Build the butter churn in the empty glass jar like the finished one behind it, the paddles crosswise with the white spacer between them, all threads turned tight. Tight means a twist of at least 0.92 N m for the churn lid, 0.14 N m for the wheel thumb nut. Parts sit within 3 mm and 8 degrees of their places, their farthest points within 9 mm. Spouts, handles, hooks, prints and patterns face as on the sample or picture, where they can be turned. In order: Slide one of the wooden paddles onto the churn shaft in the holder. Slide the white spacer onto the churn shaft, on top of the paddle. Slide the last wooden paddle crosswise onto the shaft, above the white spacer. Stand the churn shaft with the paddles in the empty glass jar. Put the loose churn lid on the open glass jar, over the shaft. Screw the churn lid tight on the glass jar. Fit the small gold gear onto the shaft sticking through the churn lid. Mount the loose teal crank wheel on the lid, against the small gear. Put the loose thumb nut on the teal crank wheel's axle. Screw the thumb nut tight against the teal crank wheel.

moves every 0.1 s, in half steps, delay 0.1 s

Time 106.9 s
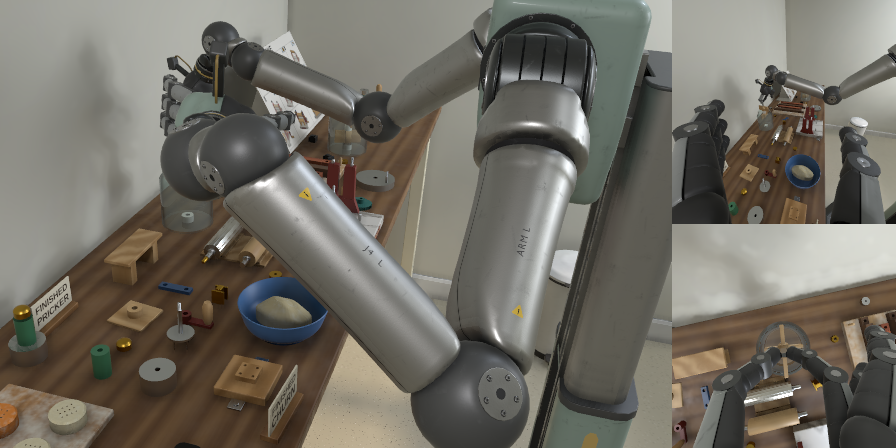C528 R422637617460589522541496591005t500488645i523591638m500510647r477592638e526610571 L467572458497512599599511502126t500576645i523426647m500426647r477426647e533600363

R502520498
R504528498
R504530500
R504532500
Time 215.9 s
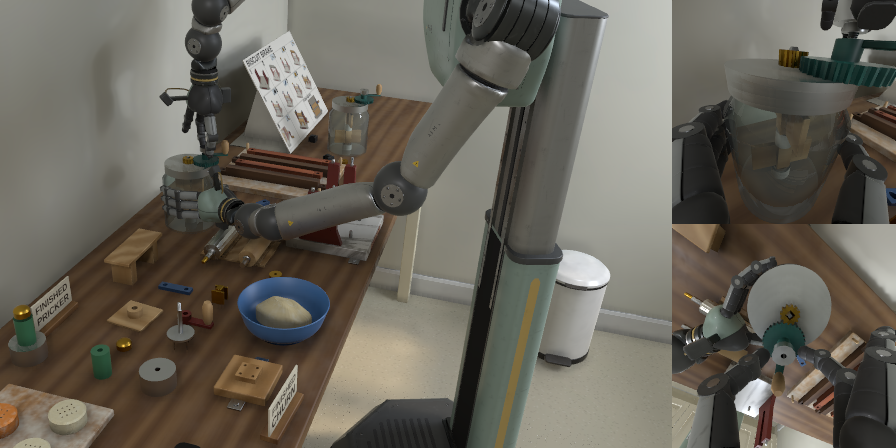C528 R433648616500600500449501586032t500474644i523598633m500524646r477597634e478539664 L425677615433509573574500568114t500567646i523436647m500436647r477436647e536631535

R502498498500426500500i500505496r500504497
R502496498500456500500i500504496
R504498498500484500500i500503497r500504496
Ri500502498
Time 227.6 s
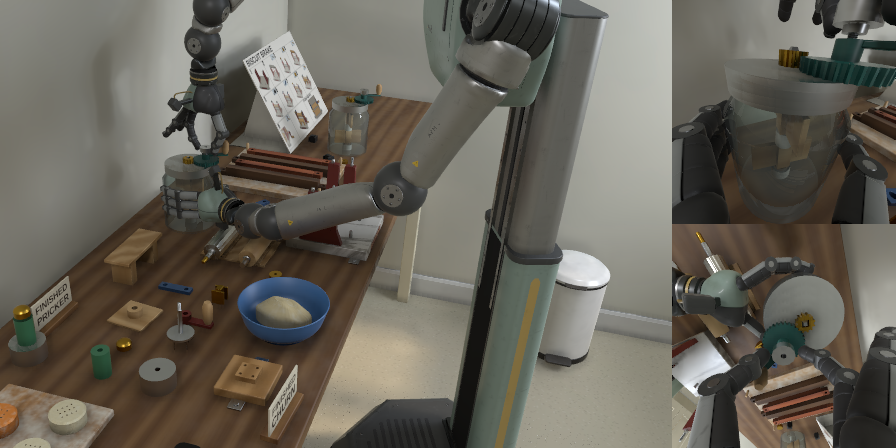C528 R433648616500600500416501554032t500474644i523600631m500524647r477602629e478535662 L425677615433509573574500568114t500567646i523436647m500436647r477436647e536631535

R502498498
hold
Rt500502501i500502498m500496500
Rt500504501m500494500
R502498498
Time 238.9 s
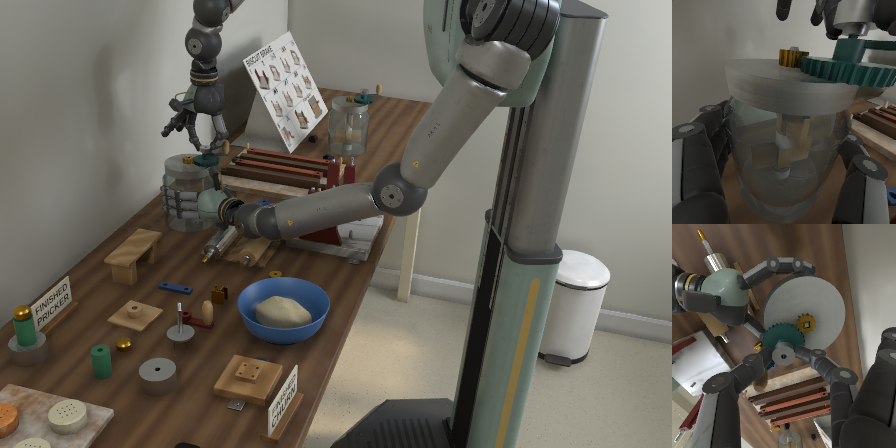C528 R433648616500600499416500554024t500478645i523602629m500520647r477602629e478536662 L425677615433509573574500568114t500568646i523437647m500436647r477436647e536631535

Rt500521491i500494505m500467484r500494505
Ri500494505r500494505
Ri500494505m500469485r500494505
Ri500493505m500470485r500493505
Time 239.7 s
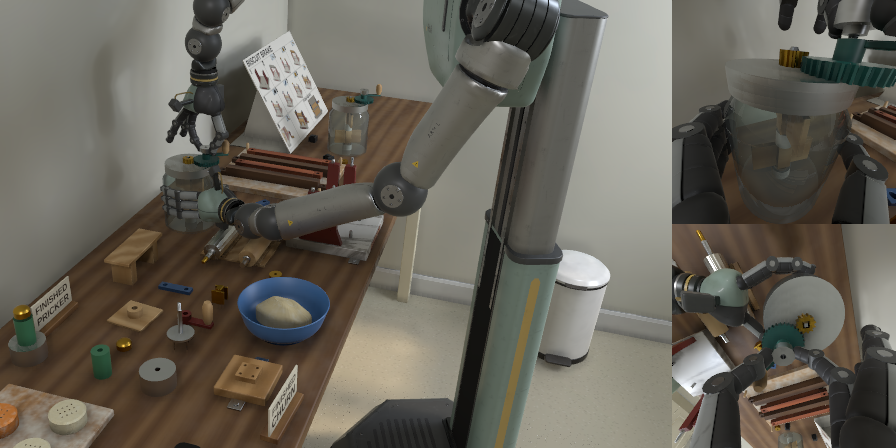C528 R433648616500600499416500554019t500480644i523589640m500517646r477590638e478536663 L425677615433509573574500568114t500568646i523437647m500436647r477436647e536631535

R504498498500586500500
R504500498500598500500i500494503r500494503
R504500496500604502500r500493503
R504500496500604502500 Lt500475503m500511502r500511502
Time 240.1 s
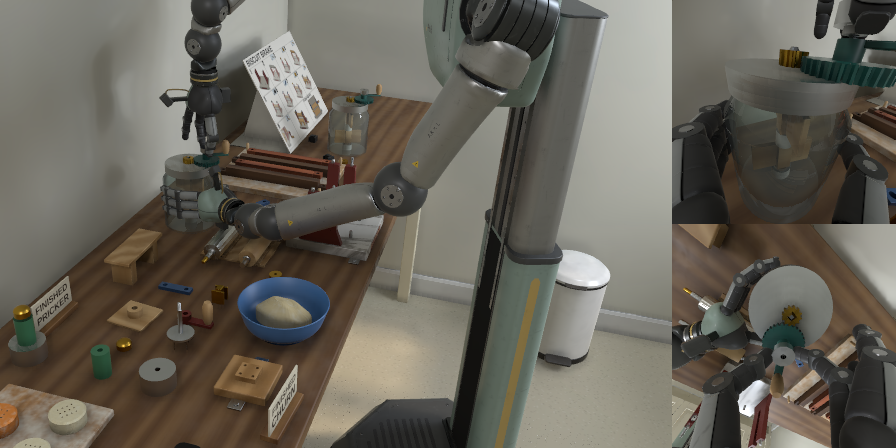C528 R433648616500600500454500589019t500480644i523582643m500517646r477584642e477541665 L425677615433509573574500568114t500568646i523437647m500436647r477436647e536631534

R504500496500606502500t500518493i500497501
R504500496500604500500e498522502
R504500496498594500500
R504500496500576502500
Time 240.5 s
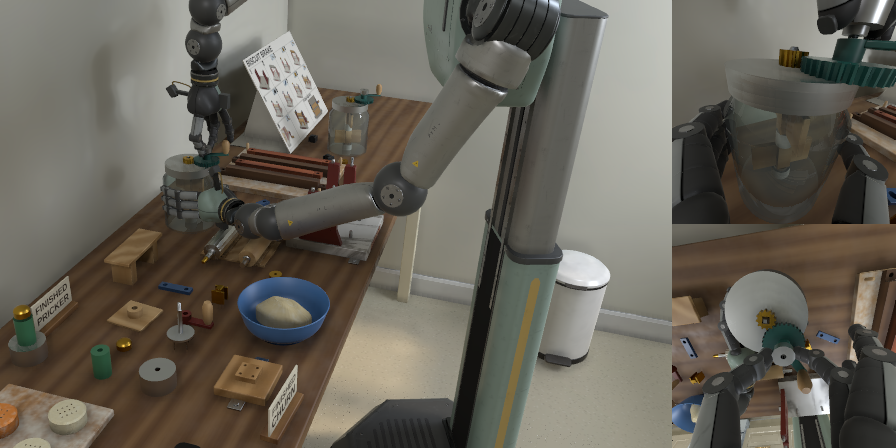C528 R433648616500600500541500591019t500480644i523578645m500517646r477578645e477546667 L425677615433509573574500567114t500568645i523437647m500436647r477436647e535631534

R504500496500544502500
R502500496500516500500
R502500498
R502500498500498500500
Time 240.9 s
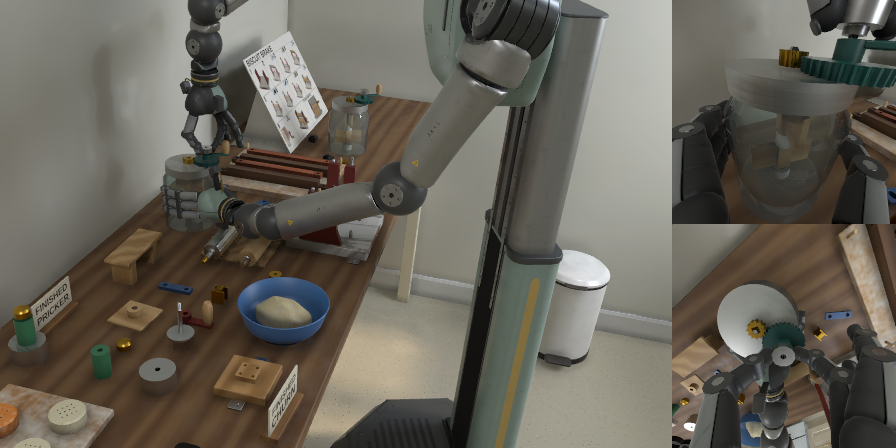C528 R433648616500600500571500570019t500480644i523577645m500517646r477578645e478548668 L425677615433509573574500567114t500568645i523437647m500436647r477436647e535630534

hold
Rt500514495m500478491
Rt500505499m500492498
Rt500499500m500500501
Rm500501500
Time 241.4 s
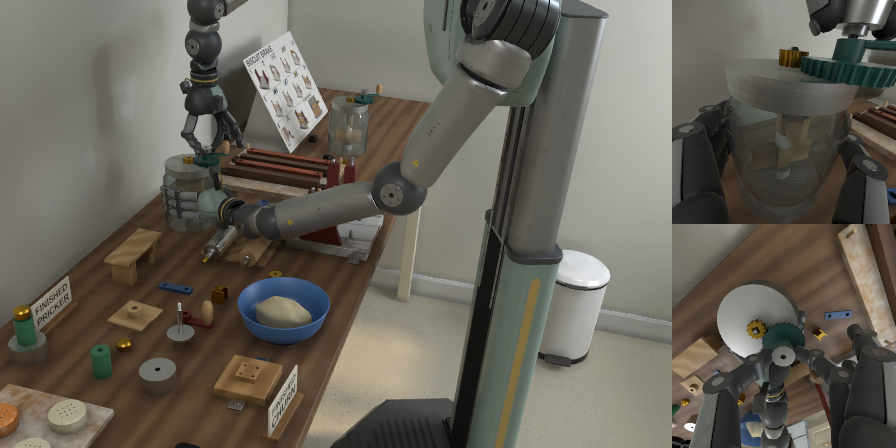C528 R433648616500600500571500570021t500479644i523577645m500518646r477578645e478548668 L425677615433509573574500567114t500568645i523437647m500436647r477436647e535630534

Rt500499500
R504500498t500499500m500500499
Rt500497500i500502499m500503500r500502499
Rt500496500m500504500
Rt500496500m500504500
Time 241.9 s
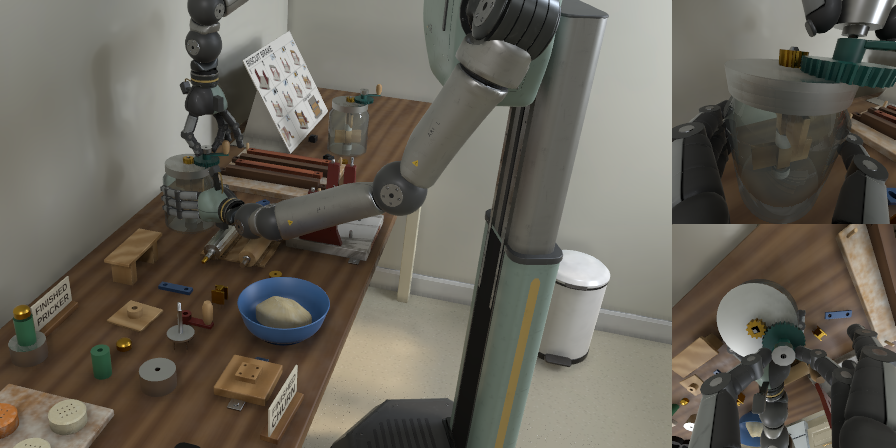C528 R434648616500600500571500571025t500477644i523578645m500520646r477578645e478548668 L425677615433509573574500567114t500568645i523437647m500436647r477436647e535630535

Rt500499500m500504500
Rt500501500
Rt500501500i500504498m500503500r500504498
R502498498500496500500i500514493m500501500r500514493
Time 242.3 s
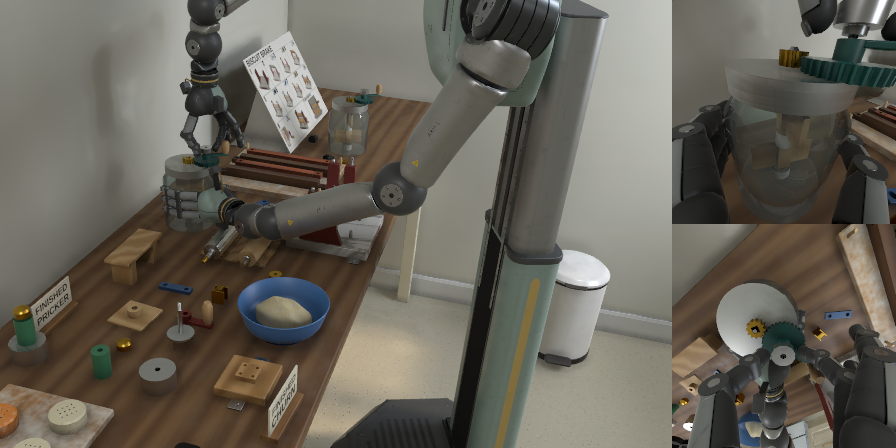C528 R434648616500600500571500571031t500475644i523579644m500524646r477579644e478548668 L425677615433509573574500568114t500568645i523437647m500436647r477436647e535630535

R502498498500470500500t500499500i500517490r500515492
R502498498500440500500i500515490r500517489
R502496498500418500500i500509493r500511491
R502496500500408500500i500508494r500508493
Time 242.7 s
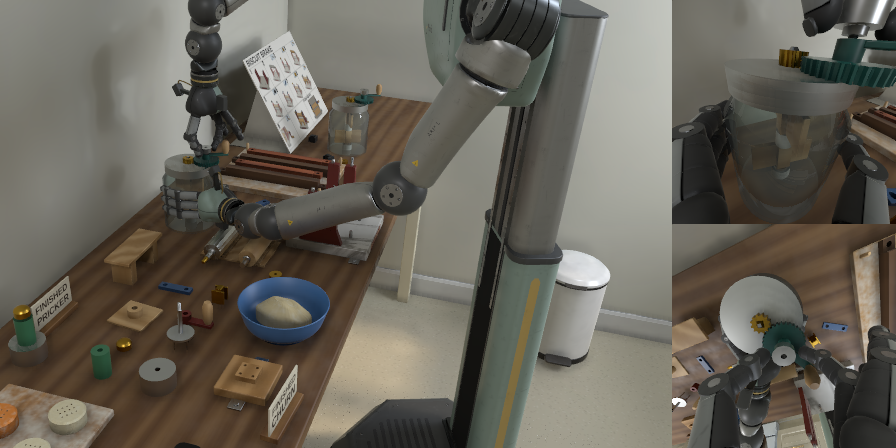C528 R433648616500600500545500589032t500475644i523595635m500525646r477596635e478547667 L425677615433509573574500568114t500568645i523437647m500436647r477436647e535630535

R502496500500406500500i500506495r500505496
R502496498502404498500e498474482
R502496498502402498500
R502496498500406500500
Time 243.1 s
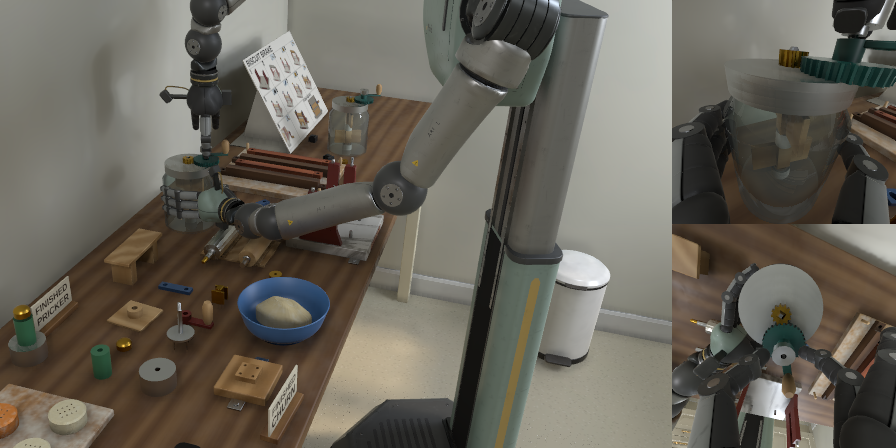C528 R433648616500600500474500597033t500474644i523602630m500525646r477603629e477542665 L425677615433509573574500568114t500567645i523437647m500436647r477436647e535631535

R502498498500416500500
R502498500500430500500
R502496500500458500500
R502498498500486500500
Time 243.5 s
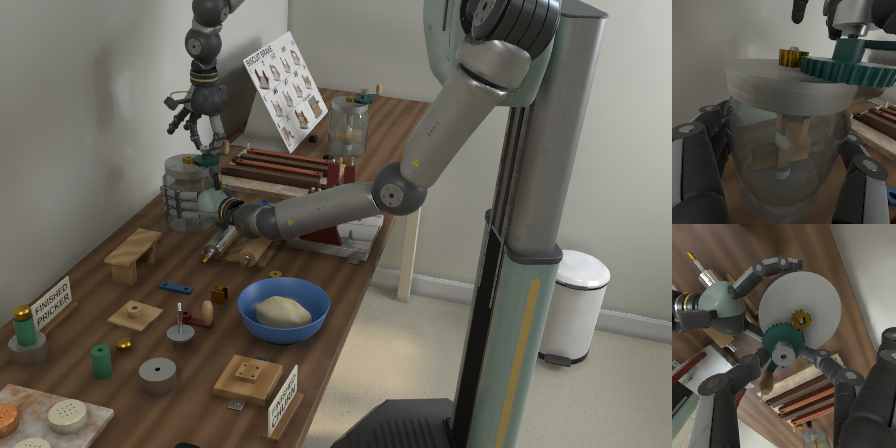C528 R433648616500600500425500566033t500474644i523602629m500525646r477602629e478538663 L425677615433509573574500568114t500568645i523437647m500436647r477436647e535631535

hold
R504498498
R504498498500500500500t500501500m500499500
R504496500t500504500m500496500
hold
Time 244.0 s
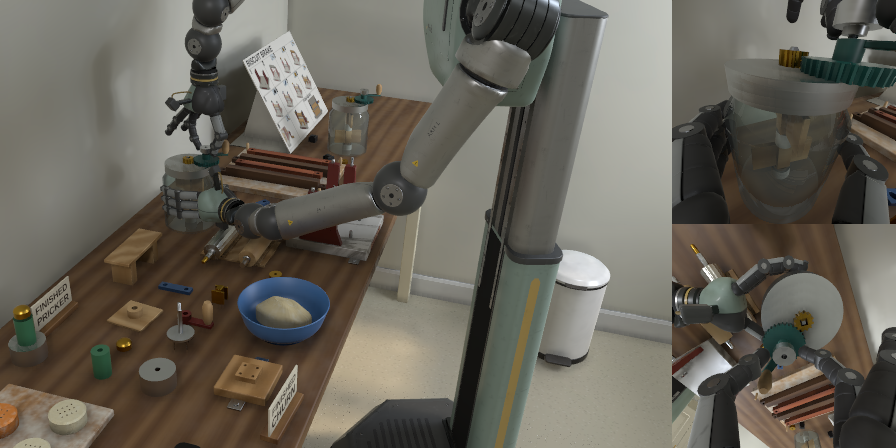C528 R433648616500600499423500564032t500475644i523602629m500524646r477602629e478537663 L425677615433509573574500568114t500568645i523437647m500436647r477436647e535631535

Rt500504500m500496500
Rt500504500m500496500
Rt500504500m500496500
Rt500499500m500496500
Rt500507498i500498502m500489497r500499501
Rt500515494i500494505m500478490r500496503
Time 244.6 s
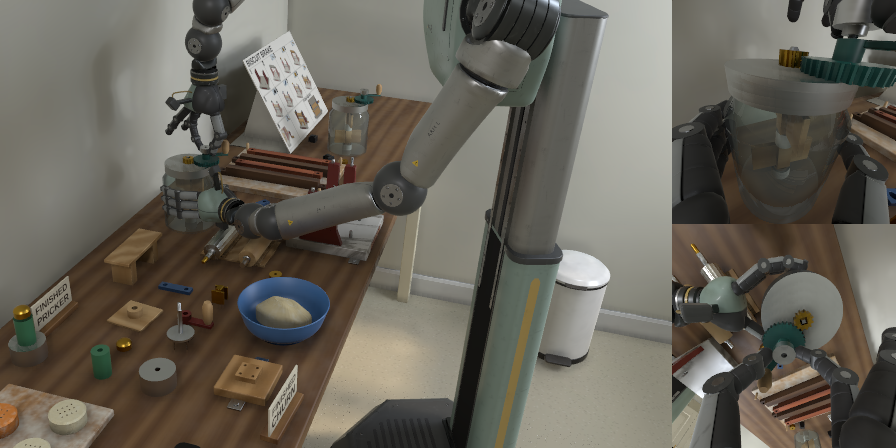C528 R433648616500600499423500564024t500478645i523602629m500520647r477602629e478537663 L425677615433509573574500568114t500568645i523437647m500436647r477436647e535630535

Rt500519492m500473487r500493506
Rt500512496i500494505m500483493r500493506
Rt500511496i500494505m500485494r500494505
Ri500493505m500484494r500494505
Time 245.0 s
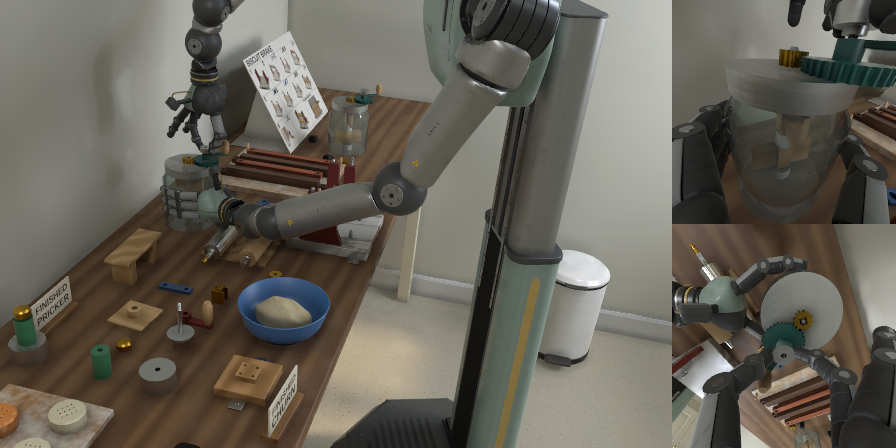C528 R433648616500600500423501564020t500480644i523597634m500518646r477597634e478537663 L425677615433509573574500568114t500568645i523437647m500436647r477436647e535631535

Ri500493505r500494504
R502498498500504500500t500512496i500493504m500483493r500495503
R502498498500530500500i500493504m500482493r500497502
R502500498500560500500t500513495i500494504m500481492r500495503
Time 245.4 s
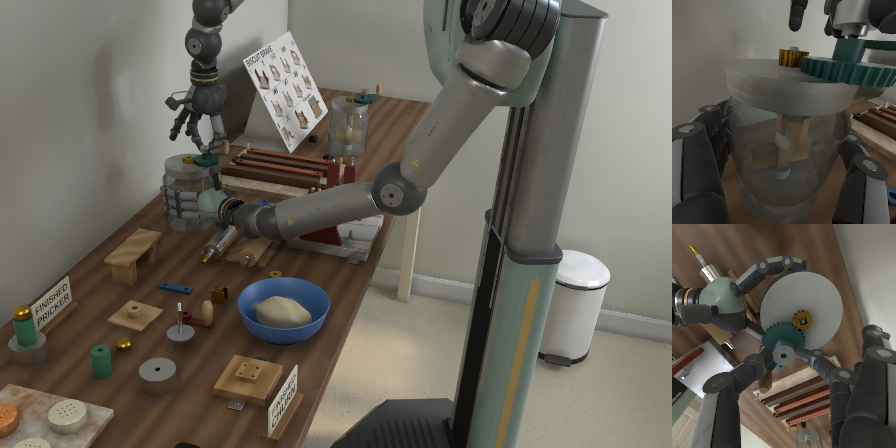C528 R433648616500600500426501568020t500480644i523588640m500518646r477589640e478537663 L425677615433509573574500568114t500568645i523437647m500436647r477436647e535631535

R504500498500580502500t500514495i500493504m500480492r500495503
R504500498500592502500t500515495m500479491r500496502
R504502498500594500500t500517494i500498501m500476490r500497501
R504502498500596500500t500518493i500499500m500473488r500497501
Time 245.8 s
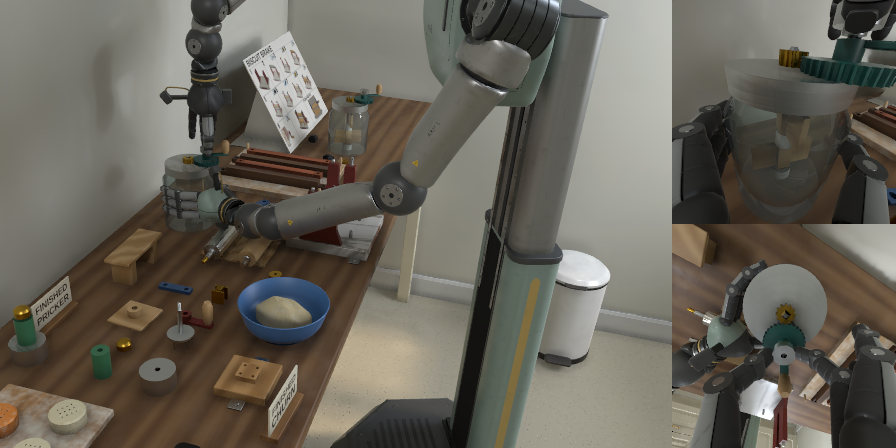C528 R433648616500600500472500596020t500480644i523582644m500518646r477585642e478542666 L425677615433509573574500568114t500568645i523437647m500436647r477436647e535630535

R504502498500598502500t500520491i500499500m500470485r500496502e498520500
R504500500500596502500t500521491r500495502 Le492496501
R504500500500586500500i500498501
R504500498500572500500i500497501r500497501
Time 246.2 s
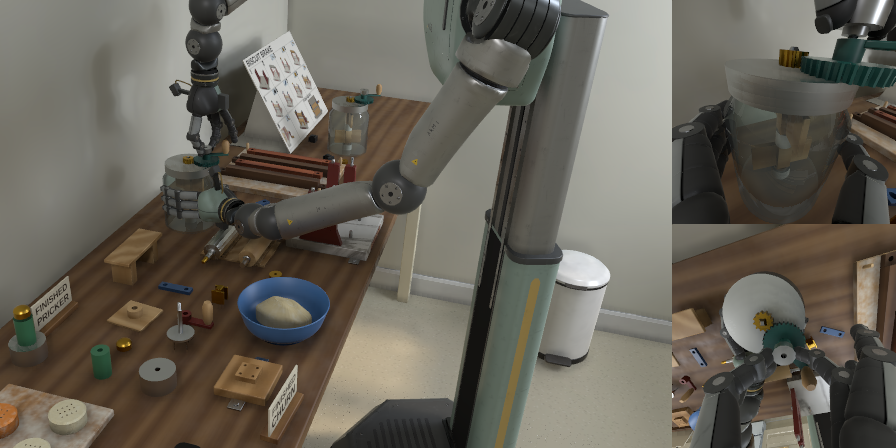C528 R433648616500600500550500586019t500481644i523580644m500517646r477580644e478546667 L425677615433509573574500568114t500568645i523437647m500436647r477436647e535630535

R504500498500542500500
hold
R504500500500502500500
hold
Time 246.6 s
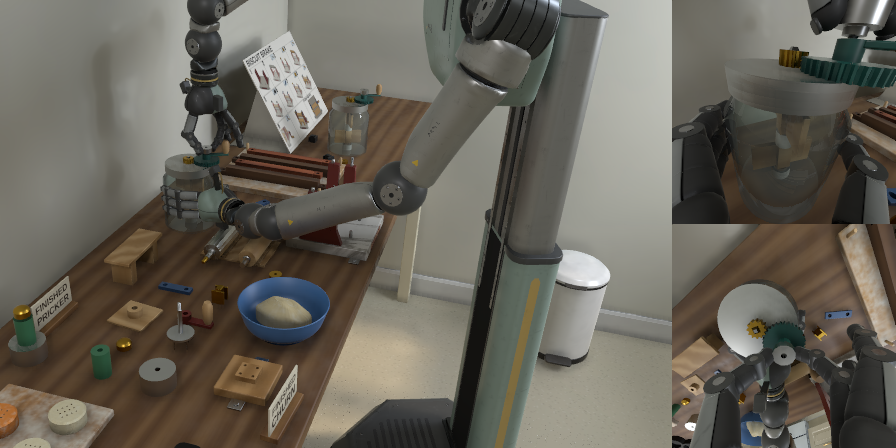C528 R433648616500600499571500570019t500481644i523577645m500517646r477578645e478548668 L425677615433509573574500568114t500568645i523437647m500436647r477436647e535630535

Rt500516494m500477490
Rt500505498m500492497
Rt500499500m500500501
Rm500501500
hold
Rt500499500m500501500
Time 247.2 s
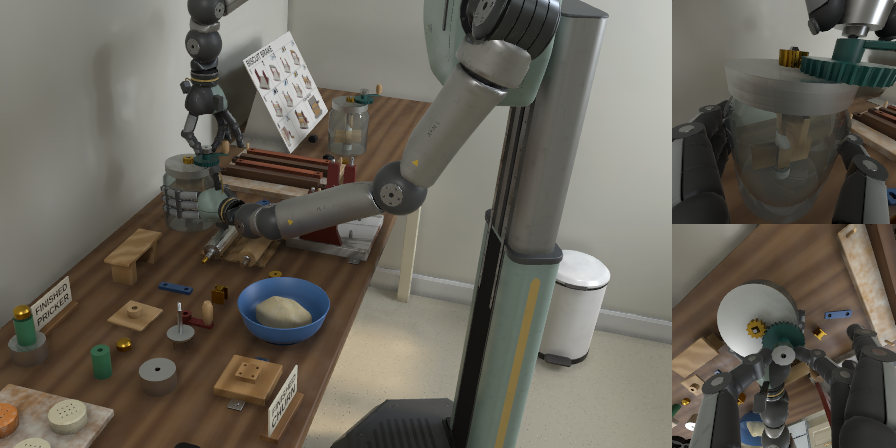C528 R434648616500600499571500570023t500478644i523577645m500519646r477578645e478548668 L425677615433509573574500568114t500568645i523437647m500436647r477436647e535630535

Rt500498500m500503500
Rt500497500m500504500
Rm500503500
hold
hold
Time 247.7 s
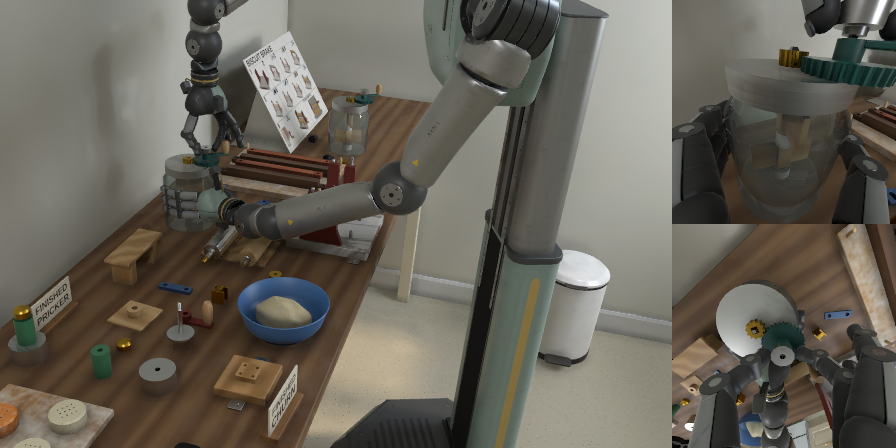C528 R434648616501600500571500570028t500476644i523577645m500521646r477578645e478549668 L425677615433509573574500568114t500568645i523437647m500436647r477436647e535630535

Ri500512494m500501500r500512494
R502498498500494500500t500499500i500514493m500502500r500514492
R502498498500466500500i500518490r500514492
R502498498500436500500i500514490r500513491
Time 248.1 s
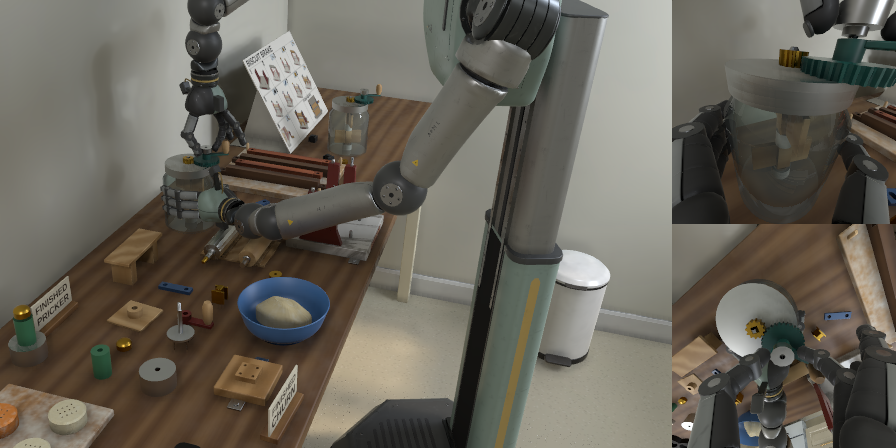C528 R434648616501600500567500574031t500475644i523588640m500523646r477588640e478549668 L425677615433509573574500568114t500568645i523437647m500436647r477436647e535630535

R502496496500416500500i500511492r500510493
R502496498502404500500i500505496r500509493
R502496498502398500500
R502496498500398498500i500504496e498470480
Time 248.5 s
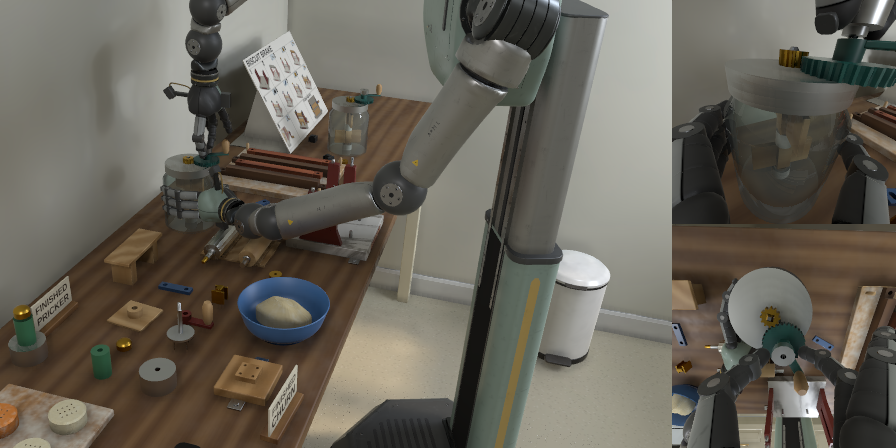C528 R433648616500600500507500600032t500474645i523599633m500524646r477600631e478545667 L425677615433509573574500568114t500568645i523437647m500436647r477436647e535630535

R502496498500396498500i500503497r500502498
R502496498500400500500i500503497
R502498498500408500500i500503498
R502496500500422500500
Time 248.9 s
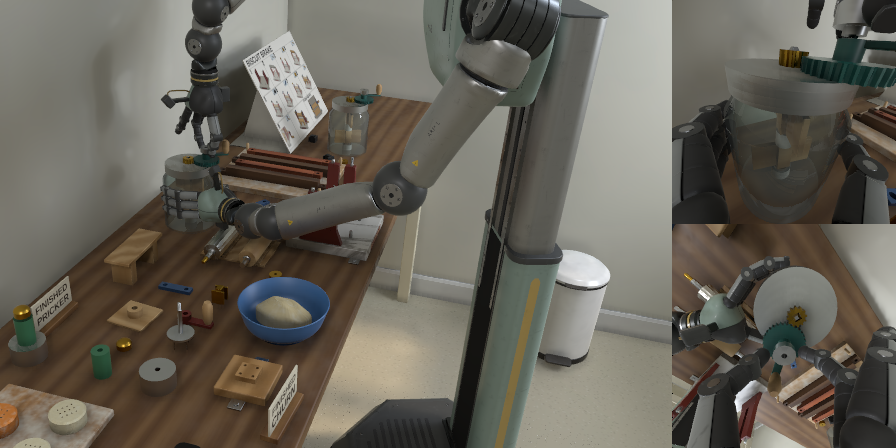C528 R433648616500600500436500577032t500474645i523599632m500524646r477602629e478538664 L425677615433509573574500568114t500568645i523437647m500436647r477436647e535630535

R502498500500454500500i500504497
R502498498i500502498
hold
hold
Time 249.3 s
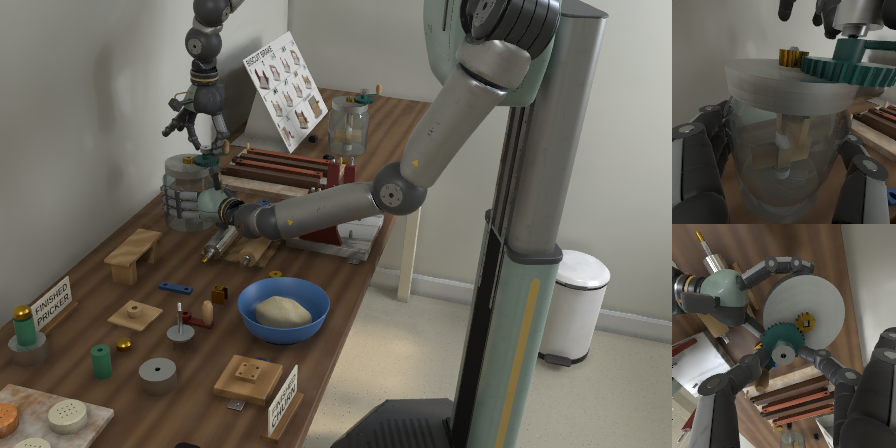C528 R433648616500600499417500555032t500474645i523602630m500524646r477602629e478536663 L425677615433509573574500568114t500568645i523437647m500436647r477436647e535630535

Rt500501500
Rt500504500m500496500
hold
Rt500504500
Rt500504500m500496500
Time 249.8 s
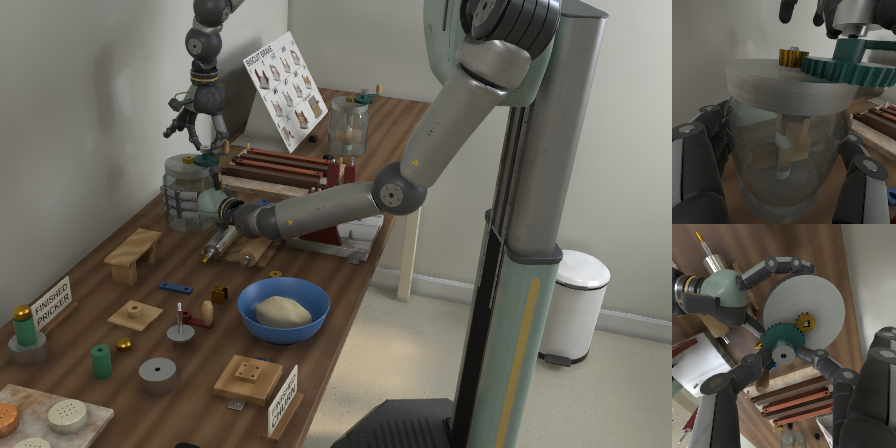C528 R433648616500600499417500556026t500477644i523600632m500521646r477602629e478536663 L425677615433509573574500568114t500568645i523437647m500436647r477436647e535630535

R502498498t500499500m500496500
Rt500499500m500501500 Lt500474504i500515503r500510502
Rt500508497i500501499m500489496r500498502
Rt500517494i500498501m500478490r500496504
Rt500522491i500495504m500469485r500494505
Ri500494505r500494505
Rt500520492i500495504m500470486r500494505
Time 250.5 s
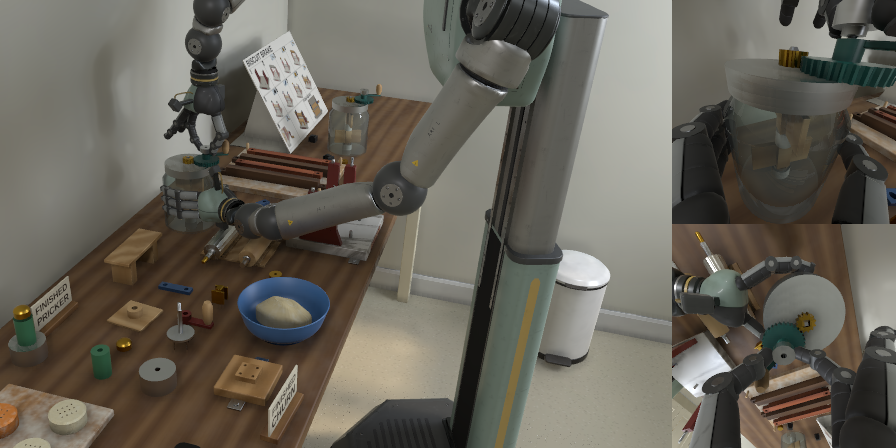C528 R433648616500600499417501556021t500480644i523596635m500518645r477600632e478536663 L425677615433509573574500568114t500567646i523436647m500436647r477435647e535630535

Rt500515495i500496503m500478491r500494505
Rt500509498i500496502m500487496r500493505
R502496496500504500500t500508498i500497502r500493505
R502498498500532500500r500496503
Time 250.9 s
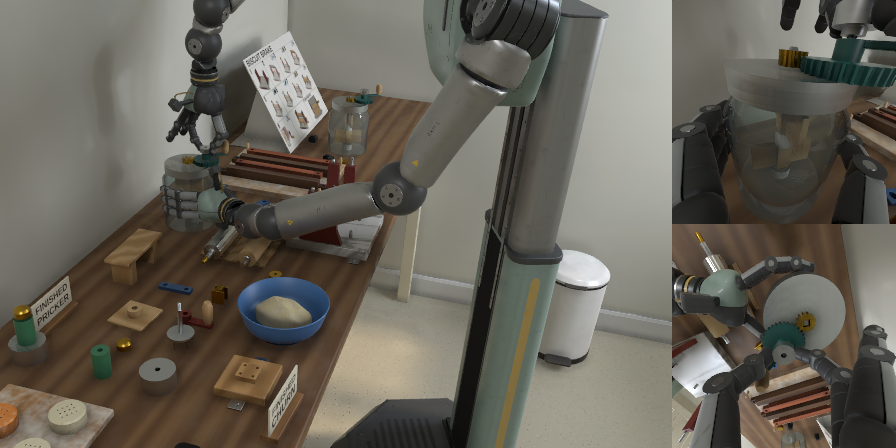C528 R433648616500600499417500556021t500480644i523590639m500518646r477593637e478536663 L425677615433509573574500568114t500567646i523436647m500436647r477435647e535630535

R504500498500564500500t500509497i500496502r500496503
R504502498500586502500i500498501r500498501
R504502498500598502500t500510496i500498501m500485494r500499500
R504502498500602500500t500512496i500497501m500481493r500501499
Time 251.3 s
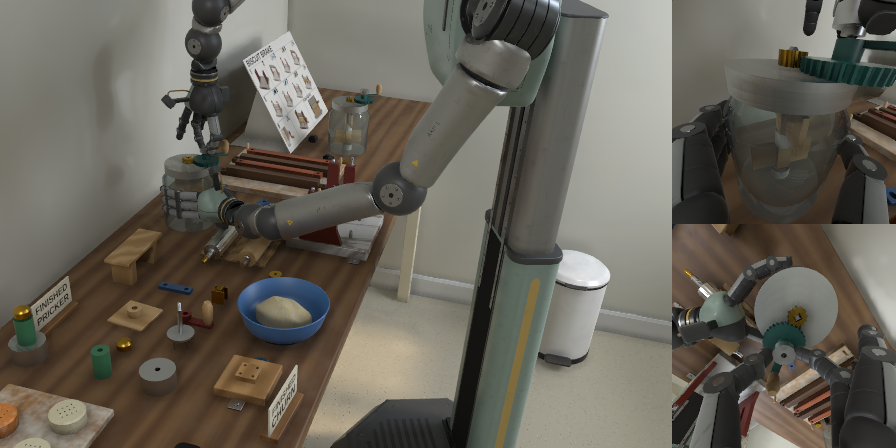C528 R433648616500600499440501580021t500479645i523587641m500518646r477588641e478539664 L425677615433509573574500568114t500567646i523436647m500435647r477435647e535630534

R504502498500604500500t500514495m500478491r500499501
R504500498500604500500t500516494i500497502m500475489r500496502
R504502498500604502500t500518492i500496502m500472487r500496502
R504502498500592502500t500520491i500496502m500470485r500500499
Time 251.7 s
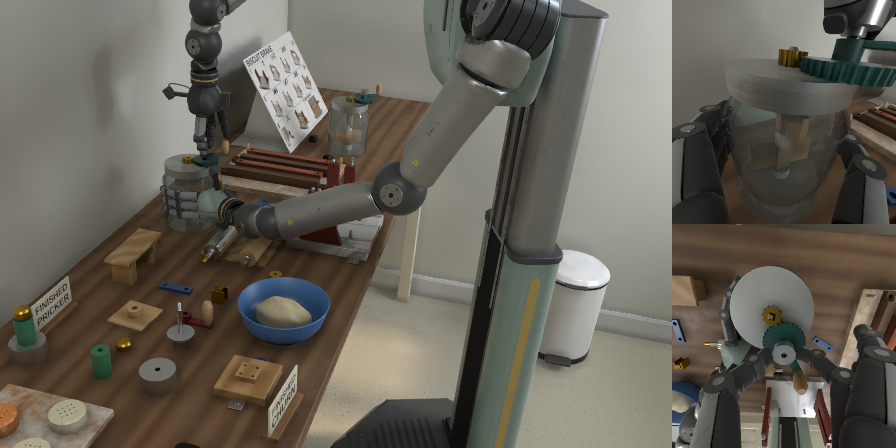C528 R433648616500600500523500597020t500480644i523583643m500518646r477587641e477545667 L425677615433509573574500568114t500567646i523436647m500435647r477435647e535630535

R504500500500576500500i500498501r500498501
R504500500500544500500i500498500r500496502
hold
R504500500500502500500
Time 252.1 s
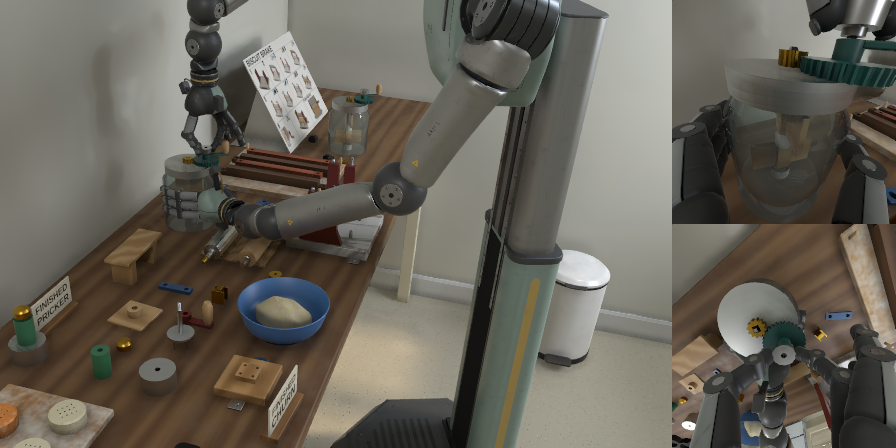C528 R433648616500600500571500571020t500480644i523580644m500518645r477583643e478549668 L425677615433509573574500568114t500567646i523436647m500435647r477435647e535630535

Ri500499501r500498501
Rt500515494m500477490
Rt500505498i500499500m500492497r500500499
Rt500499500i500500499m500500501r500501500
R504500498i500500499m500501500
Rm500501500r500501500
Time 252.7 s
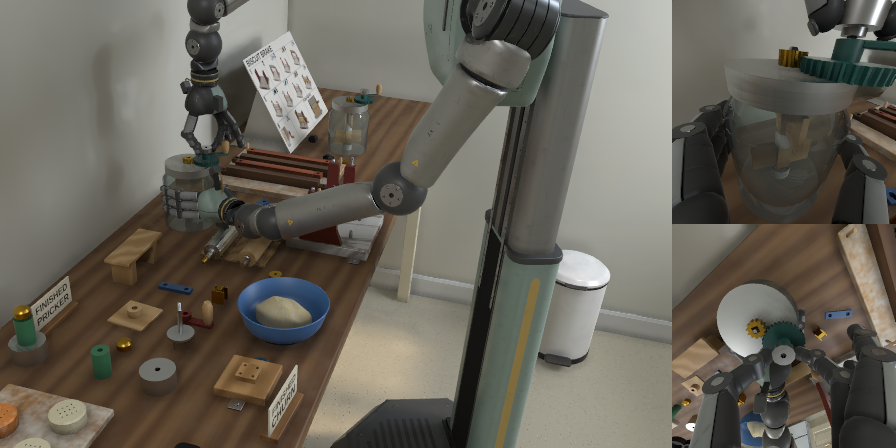C528 R433648616500600500572500570022t500479644i523577645m500518646r477580644e478549668 L425677615433509573574500568114t500567646i523436647m500435647r477435647e535630535

Rt500499500i500501500
Rt500498500m500503500
Rt500497500
Rm500504500
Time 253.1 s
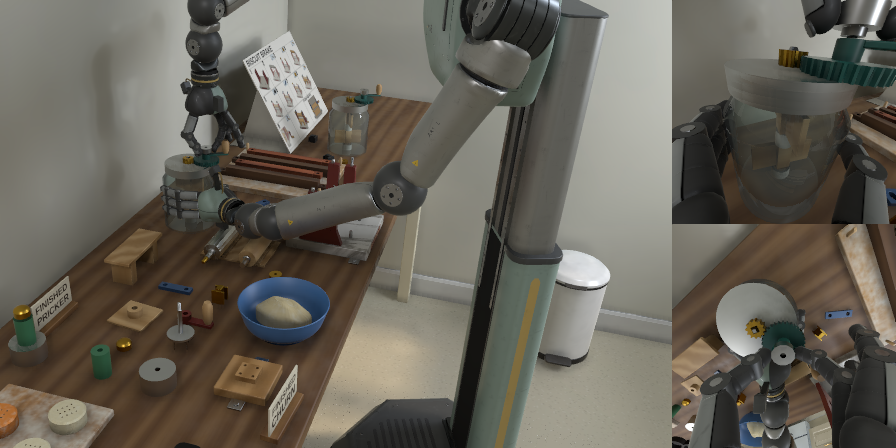C528 R434648616500600500572500570025t500477644i523579644m500520646r477581644e478549668 L425677615433509573574500568114t500567646i523436647m500435647r477435647e535630535

hold
Rt500500499
Rt500501500m500502500
R502498498500494500500
R502498498500466500500
R502498498500436500500e497480486
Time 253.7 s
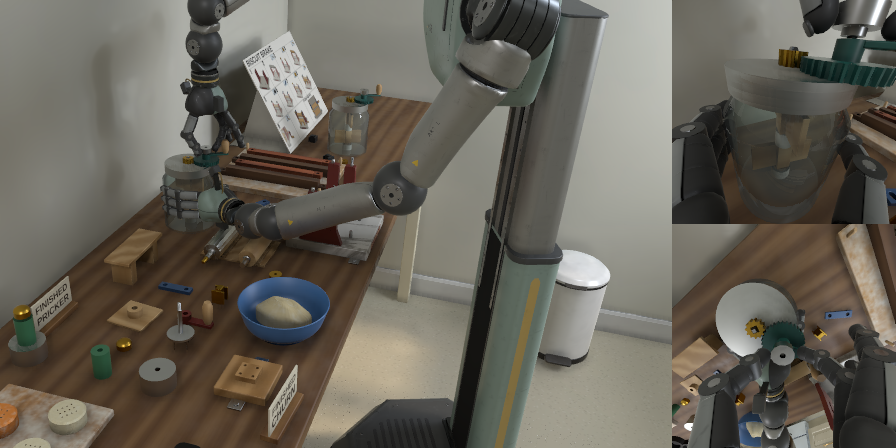C528 R434648616500600500571500570029t500475644i523579644m500523645r477581644e478549668 L425677615433509573574500568114t500567646i523436647m500435647r477435647e535630535

R502498500502414500500
R500496498502402500500t500499500i500511495m500500501r500510494
R502496498500394498500i500514492r500513492
R502496498500398498500t500498501i500514492m500501501r500513492
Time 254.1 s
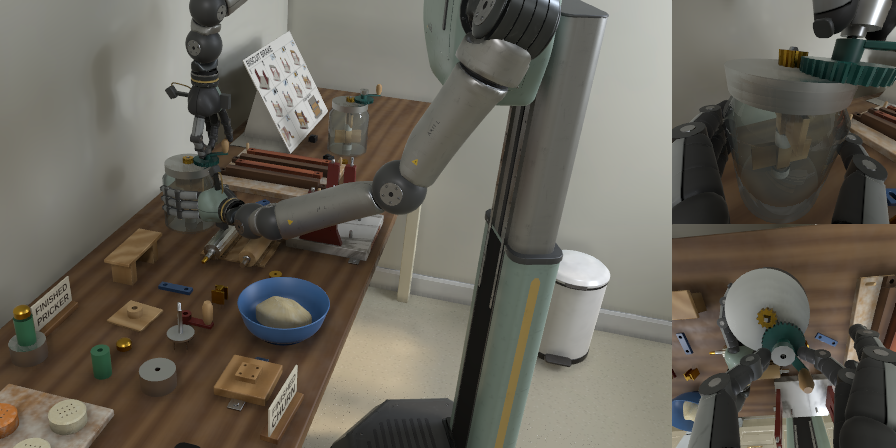C528 R434649616500600500526500597030t500476644i523579644m500523645r477581644e477544666 L425677615433509573574500568114t500567646i523436647m500435647r477435647e535630535

R502496500500396500500i500512492r500512491
R502496498500396500500i500511492r500510492
R502496498500406500500i500508493
R502498498500420500500r500505496
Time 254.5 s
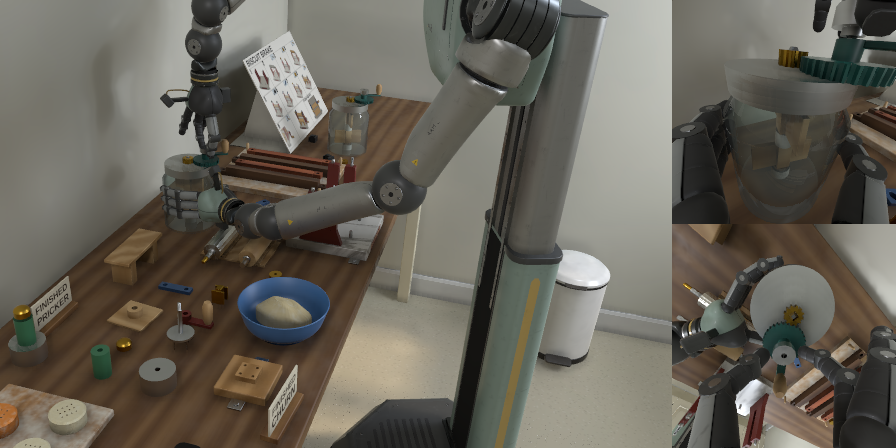C528 R433648616500600500442501581032t500474645i523597634m500524646r477597634e477539664 L425677615433509573574500568114t500567646i523436647m500435647r477435647e535630535

R502498498500456500500i500502498
R502498500502486500500i500504496
Ri500504496
R504498498500500500500
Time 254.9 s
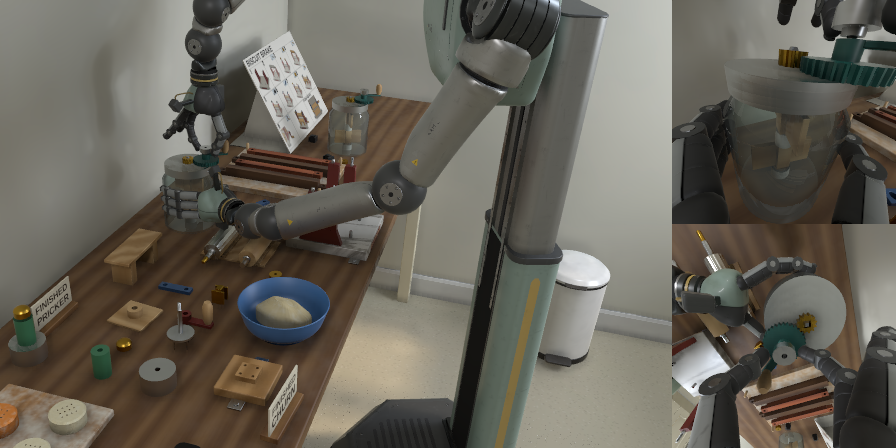C528 R433648616500600499416500554033t500474645i523599633m500524646r477602629e478536662 L425677615433509573574500568114t500567646i523436647m500435647r477435647e535630535

Rt500503500m500499500
R502496498t500506500m500495500
R500496498
Rt500506500m500495500
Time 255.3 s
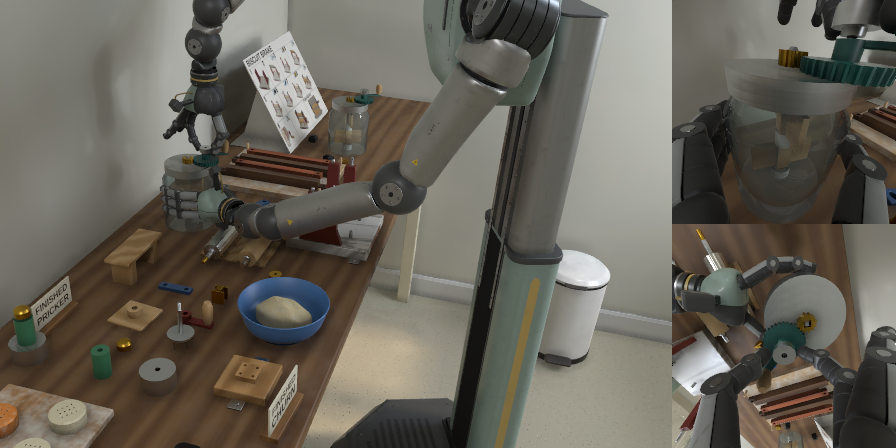C528 R433648616500600500416500554028t500477645i523598633m500522646r477602629e478536662 L425677615433509573574500568114t500567646i523436647m500435647r477435647e535630535

Rt500502500m500495500
Rt500505498i500504496m500494498
R502498498500506500500t500513495i500501499m500482493r500497503
R502498498500532500500t500520491i500498502m500472486r500494505
R504500498500564502500i500495504r500494505
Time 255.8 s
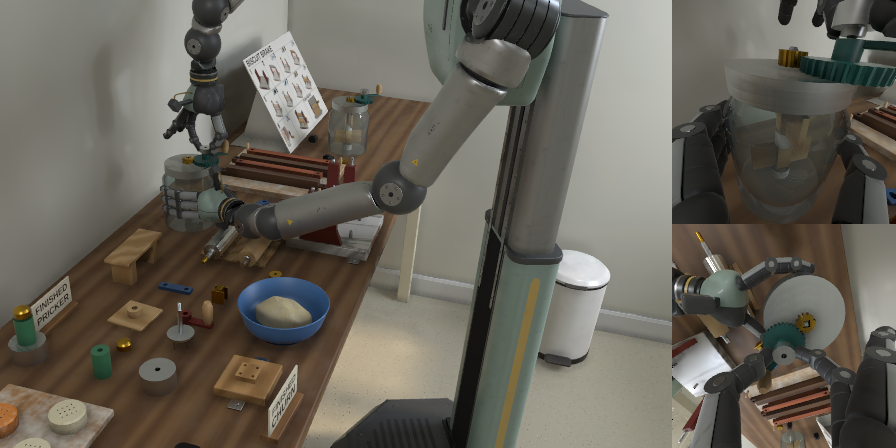C528 R433648616500600500419500558021t500480645i523597634m500519646r477601630e477536662 L425677615433509573574500568114t500567646i523436647m500435647r477435647e535630535

R504500498500588502500t500519492i500495504m500473487r500494505
R504500498500600500500t500520492i500495504m500472487r500494505
R504500498500602500500i500496503m500470486r500494505
R504500498500604502500t500520491i500497502r500494504
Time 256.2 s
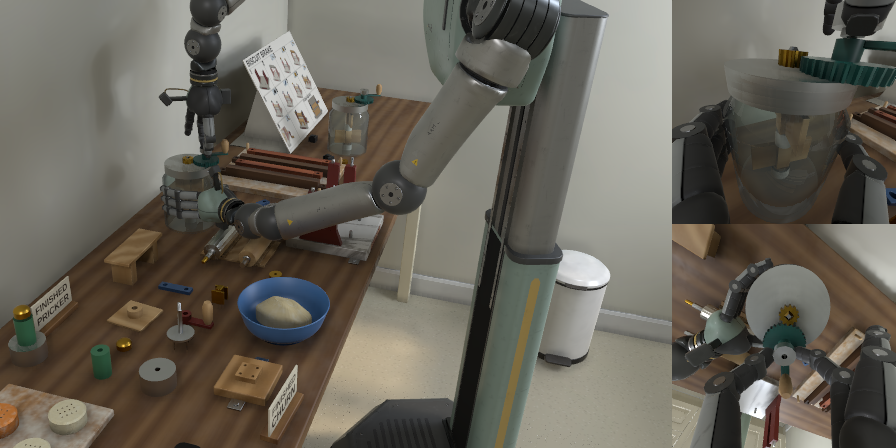C528 R433648616501600500473500596019t500481644i523592638m500518646r477594636e477541665 L425677615433509573574500568114t500567646i523436647m500435647r477435647e535630535

R504500498500606502500
R504500498500602502500e500520504
R504500498500594502500t500520492i500498501r500501499
R504500498500578500500
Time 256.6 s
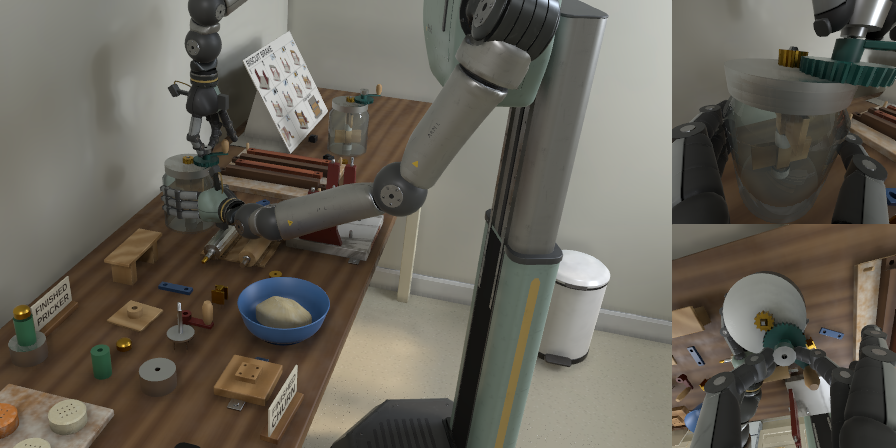C528 R433648616500600500549500587019t500481644i523589640m500518646r477585642e477546667 L425677615433509573574500568114t500567646i523436647m500435647r477435647e536631534

R504500498498544500500i500497502
Ri500497502m500471486
R504500498500502500500
Ri500499500
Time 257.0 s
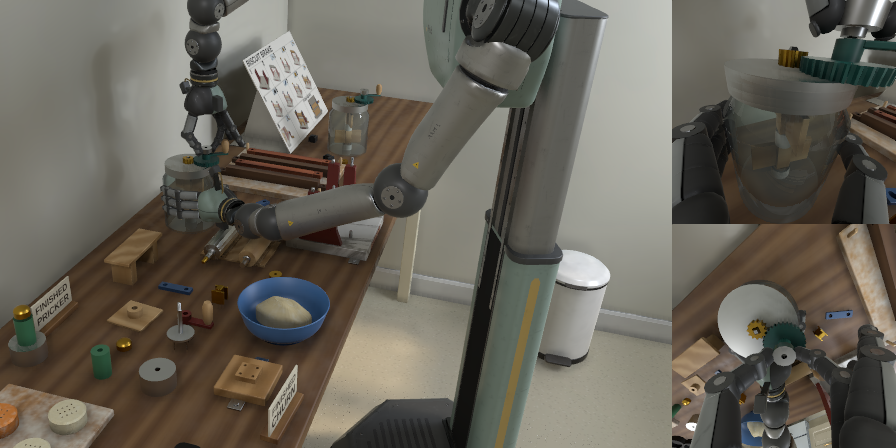C528 R433648616500600499571500570019t500481644i523586642m500518646r477584643e478549668 L425677615433509573574500568114t500567646i523436647m500435647r477435647e536631534

hold
Rt500515494m500478491r500504498
Rt500505499i500501500m500492498r500501499
R504500498t500499500i500500501m500500501r500500501
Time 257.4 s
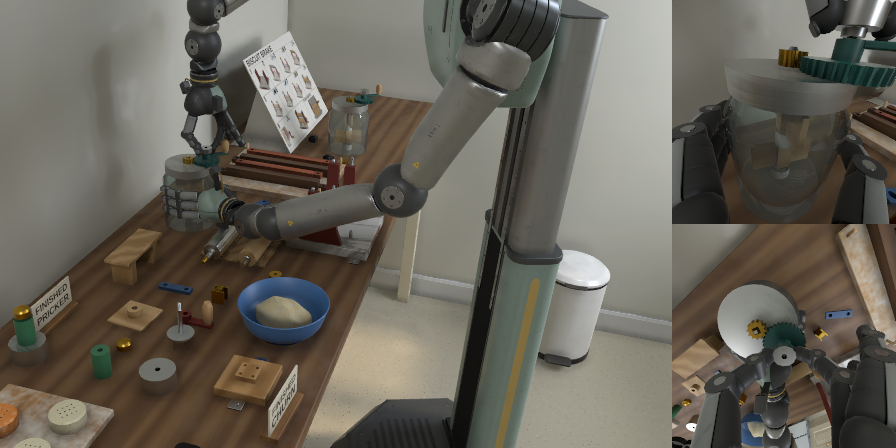C528 R433648616500600500572500570019t500481644i523585642m500518646r477584643e478549668 L425677615433509573574500567114t500567646i523436647m500435647r477435647e536631534

Rm500501500
Rt500499500
Rm500501499
Rt500497500i500503498m500503500r500504498
